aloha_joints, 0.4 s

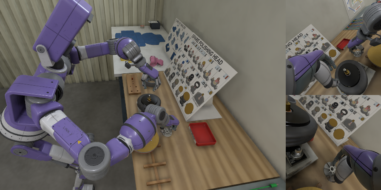R joints 104 53 -76 97 64 -58 25, 605 -207 17, 0 -2 -100, 93 36 -1, 22, tips 15 22 124, 15 71 125, 6 45 63, -10 43 56. L joints 120 24 -71 103 62 -88 55, 542 -23 167, 0 0 -100, -94 35 0, 34, tips 15 -22 124, 24 -70 125, 6 -71 125, -10 -40 65. Torso joints 364. Base. Camera 369 -699 703, 15 75 -65, 98 -17 3
[2.094, 0.413, -1.241, 1.805, 1.087, -1.532, 0.963, 0.35, 0.015, -0.022, 0.124, 0.024, -0.070, 0.125, 0.006, -0.071, 0.125, -0.010, -0.040, 0.065, 1.809, 0.929, -1.320, 1.686, 1.122, -1.012, 0.436, 0.23, 0.015, 0.022, 0.124, 0.015, 0.071, 0.125, 0.006, 0.045, 0.063, -0.010, 0.043, 0.056, 0.364, 0.000, 0.000, 0.000]

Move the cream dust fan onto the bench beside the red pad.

[2.108, 0.322, -1.247, 1.774, 1.069, -1.561, 1.015, 0.35, 0.015, -0.023, 0.124, 0.024, -0.071, 0.125, 0.006, -0.071, 0.125, -0.010, -0.040, 0.066, 1.804, 0.929, -1.324, 1.687, 1.112, -1.000, 0.440, 0.07, 0.016, 0.030, 0.123, 0.016, 0.063, 0.124, 0.006, 0.044, 0.065, -0.010, 0.042, 0.058, 0.364, 0.000, 0.000, 0.000]
